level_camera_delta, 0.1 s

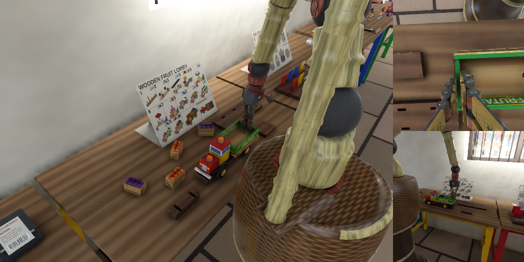R 266 758 1027, 0 100 -1, -65 0 -76, 6. Base. Camera 871, 3 62 79, 100 -4 0

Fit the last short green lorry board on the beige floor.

R500501500500500500511 B500500500
